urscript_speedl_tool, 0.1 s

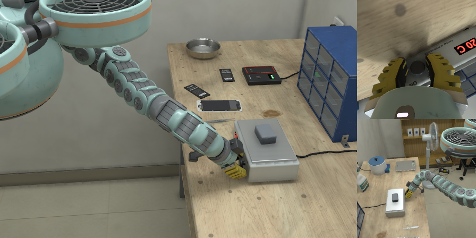R 170 786 927, 59 74 33, -8 -34 94, 34. Camera 1723, 0 56 83, 100 0 0

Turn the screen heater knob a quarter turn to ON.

speedl(in_tool([0.000, -0.001, -0.004, 0.56, -0.02, -0.43]), a=5)
rq_move(159)
